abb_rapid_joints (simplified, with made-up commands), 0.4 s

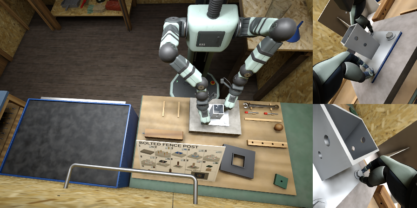R joints 116 5 49 94 38 12 -19, 554 0 91, 1 -1 -100, 95 30 0, 0, tips 6 32 103, 13 51 104, 6 37 53, -8 36 47. L joints 138 7 17 129 9 26 -12, 457 122 92, 0 -1 -100, -96 26 -1, 4, tips 18 -28 104, 13 -52 104, 5 -37 55, -9 -36 49. Torso joints 708. Base. Camera 889 -161 1136, -37 -12 -92, -10 99 -9
T_ROB_R: MoveAbsJ [116.2,5.2,48.9,94.5,38.4,12.4,-18.8], v10, fine, tool0;
T_ROB_R: g_MoveTo 0.1;
T_ROB_R: Set_thumb [5.9,31.6,102.6];
T_ROB_R: Set_index [13.2,51.1,104.3];
T_ROB_R: Set_middle [5.8,37.4,52.9];
T_ROB_R: Set_ring [-8.5,35.8,47.0];
T_ROB_L: MoveAbsJ [138.4,7.5,16.8,129.0,9.4,25.6,-11.6], v10, fine, tool0;
T_ROB_L: g_MoveTo 4.0;
T_ROB_L: Set_thumb [17.9,-27.9,104.0];
T_ROB_L: Set_index [13.1,-51.8,104.2];
T_ROB_L: Set_middle [5.5,-37.3,54.5];
T_ROB_L: Set_ring [-8.5,-35.7,48.8];
Set_torso [708.0];
Set_base [0.0,0.0,0.0];

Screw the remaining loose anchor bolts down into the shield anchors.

T_ROB_R: MoveAbsJ [114.9,11.8,42.7,88.8,14.0,-8.8,-59.5], v80, fine, tool0;
T_ROB_R: g_MoveTo 4.3;
T_ROB_R: Set_thumb [6.8,27.9,102.6];
T_ROB_R: Set_index [13.0,53.6,103.4];
T_ROB_R: Set_middle [5.8,37.5,54.2];
T_ROB_R: Set_ring [-8.5,34.5,47.0];
T_ROB_L: MoveAbsJ [133.6,-2.7,33.9,124.5,48.2,14.5,44.8], v200, fine, tool0;
T_ROB_L: g_MoveTo 14.7;
T_ROB_L: Set_thumb [10.6,-19.5,105.0];
T_ROB_L: Set_index [12.0,-58.5,106.0];
T_ROB_L: Set_middle [5.5,-36.3,61.4];
T_ROB_L: Set_ring [-8.5,-33.8,54.8];
Set_torso [707.2];
Set_base [0.0,0.2,0.0];
